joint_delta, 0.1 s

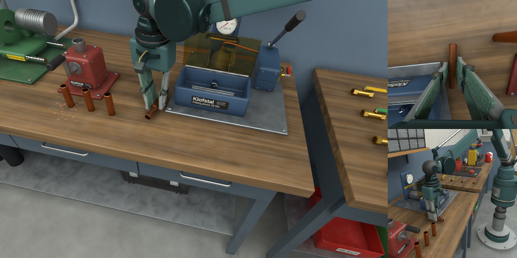R joints -22 52 117 0 90 75, 1009 395 32, 0 0 -100, 79 61 0, 25. Torso joints 168. Camera 471 652 528, 54 -43 -72, -55 -83 7

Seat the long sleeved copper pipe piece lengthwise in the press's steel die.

R500496496500500500475
